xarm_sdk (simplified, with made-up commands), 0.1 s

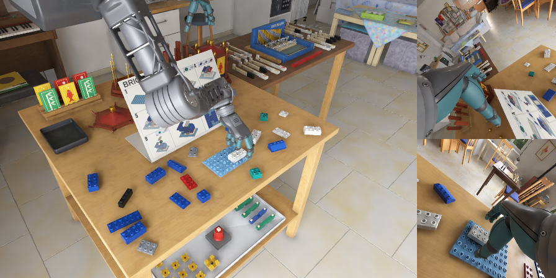R 361 -378 47, -3 -1 -100, 3 -100 1, 80, tips 15 -1 124, 23 94 125, 6 94 125, -10 40 65. L 457 -51 378, 0 0 -100, -100 0 0, 96, tips 15 12 123, 21 -106 124, 4 -106 125, -13 -107 122. Base. Camera -259 -931 747, 51 59 -62, 76 -65 0
right.set_servo_cartesian([360.8, -377.8, 46.9, 179.5, 1.8, 1.6])
right.set_gripper_position(709)
right.move_thumb(14.7, -0.8, 124.2)
right.move_index(23.4, 94.3, 125.4)
right.move_middle(6.1, 94.2, 125.1)
right.move_ring(-9.9, 39.9, 64.8)
left.set_servo_cartesian([456.7, -50.9, 377.6, 180.0, 0.0, -90.0])
left.set_gripper_position(850)
left.move_thumb(15.1, 12.0, 123.1)
left.move_index(21.1, -105.7, 124.2)
left.move_middle(4.0, -106.3, 125.3)
left.move_ring(-12.5, -106.8, 121.6)
base.move(0.0, 0.0, 0.0)

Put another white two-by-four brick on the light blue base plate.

right.set_servo_cartesian([385.0, -388.1, 62.9, 179.5, 1.8, 5.1])
right.set_gripper_position(712)
right.move_thumb(14.7, -0.7, 124.2)
right.move_index(23.5, 94.6, 125.3)
right.move_middle(6.2, 94.8, 125.7)
right.move_ring(-9.9, 40.1, 65.8)
left.set_servo_cartesian([456.8, -51.0, 377.4, 180.0, 0.0, -90.0])
